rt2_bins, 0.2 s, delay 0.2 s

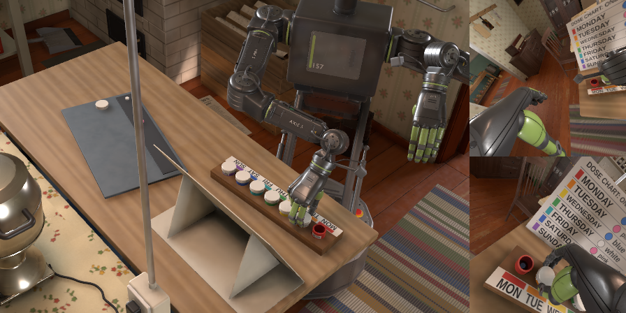R 555 15 55, 1 0 -100, 88 -48 0, 34, tips 15 23 124, 23 71 125, 7 74 125, -10 43 55, -22 42 50. L 436 246 285, 0 0 -100, -100 0 0, 96, tips 15 12 123, 21 -106 124, 4 -106 125, -13 -107 122, -28 -104 102. Base. Camera 1689 77 1262, -72 -17 -67, -26 96 4

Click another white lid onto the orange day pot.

0 128 128 127 128 128 128 206 128 131 126 128 127 128 128 126 128 128 128 128 128 128 128 128 128 128 128 128 128 0 128 128 128 128 128 128 128 128 128 128 128 128 128 128 128 128 128 128
